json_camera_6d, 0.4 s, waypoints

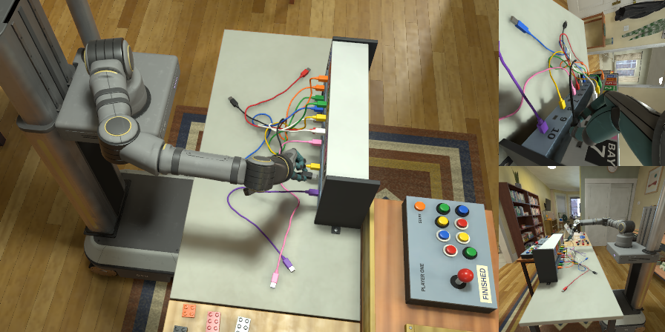R 135 19 1254, 59 48 65, 12 -85 51, 3, tips 13 28 104, 13 51 106, 5 38 53. Base. Camera 1262, 0 -52 -86
{"arm": {"position": [0.135, 0.019, 1.254], "rotation": [-0.796, 0.228, 0.561, 0.118, -0.850, 0.514], "gripper": 0.003, "thumb": [0.013, 0.028, 0.104], "index": [0.013, 0.051, 0.106], "middle": [0.005, 0.038, 0.053]}, "base": [0.000, 0.000, 0.000]}

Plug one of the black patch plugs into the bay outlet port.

{"arm": {"position": [0.141, 0.020, 1.253], "rotation": [-0.795, 0.228, 0.562, 0.121, -0.849, 0.514], "gripper": 0.000, "thumb": [0.013, 0.038, 0.101], "index": [0.015, 0.039, 0.102], "middle": [0.005, 0.038, 0.053]}, "base": [0.000, 0.000, 0.000]}
